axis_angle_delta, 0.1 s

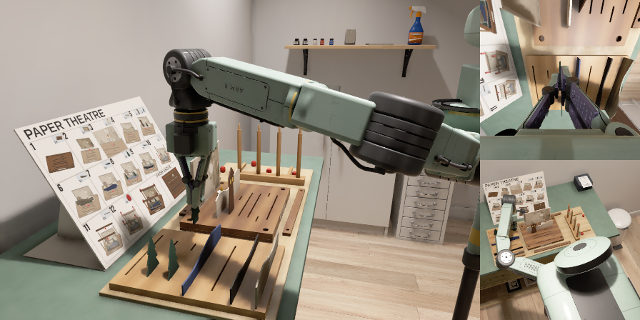R 732 188 940, 0 0 -100, -100 0 0, 2. Base. Camera 466 799 1229, 26 -92 -31, -96 -27 0

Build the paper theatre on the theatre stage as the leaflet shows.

position: 0.2 -5.3 1.6; rotation: -0.45 0.01 -0.89 0.1; gripper: 0.0
base: 0.0 0.0 0.0
